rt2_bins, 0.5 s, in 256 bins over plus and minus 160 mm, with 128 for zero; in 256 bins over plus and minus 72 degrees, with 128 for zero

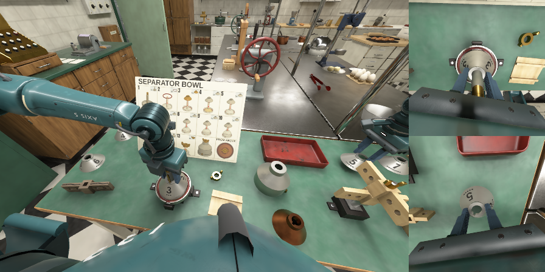R 514 -511 950, 0 0 -100, 98 19 0, 37. L 315 147 970, 0 -2 -100, -22 -98 2, 37. Base. Camera 110 12 1355, 71 11 -69, 15 -99 0

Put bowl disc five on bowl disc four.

0 128 128 131 128 128 128 192 128 128 128 128 128 128 254 128 128 128
